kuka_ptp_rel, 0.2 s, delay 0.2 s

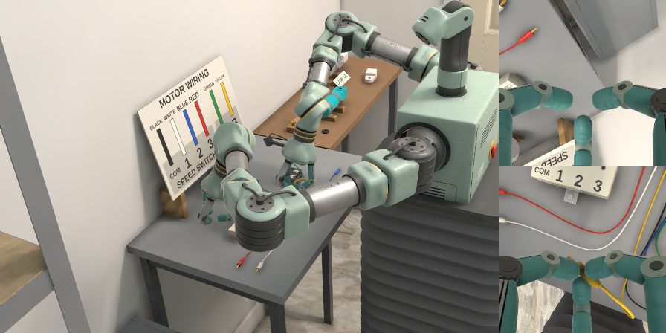R joints 108 6 -113 115 -116 62 20, 416 88 121, 19 26 -95, -23 -93 -30, 8, tips 0 -12 132, 10 5 132, -11 5 132. L joints 94 65 -87 119 -138 107 110, 490 349 172, 33 9 -94, -1 100 10, 22, tips 0 19 133, 16 -9 132, -17 -9 132. Torso joints 383. Base. Camera -302 1339 1076, 48 -71 -52, -86 -51 -9

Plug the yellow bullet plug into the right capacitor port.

R: PTP_REL {A1 0.45, A2 -0.41, A3 -2.87, A4 -9.30, A5 9.56, A6 8.00, A7 -12.19}
R: GRIP(0.0)
L: PTP_REL {A1 -0.03, A2 0.00, A3 0.00, A4 -0.09, A5 0.03, A6 -0.06, A7 -0.05}
L: GRIP(22.0)
